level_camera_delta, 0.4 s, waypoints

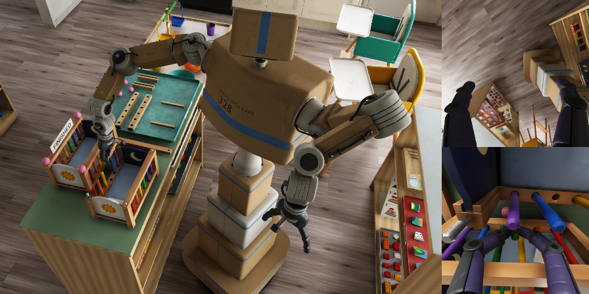R -460 1321 1065, -16 99 4, -23 0 -97, 7, tips 0 -12 146, 0 11 146. L 222 983 523, 0 100 0, -74 0 67, 126, tips 0 75 146, 0 -74 147. Base. Camera 1439, 3 76 65, 100 -4 0

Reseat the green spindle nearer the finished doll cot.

R516498553497500488493t500509496i500486495 L500500500
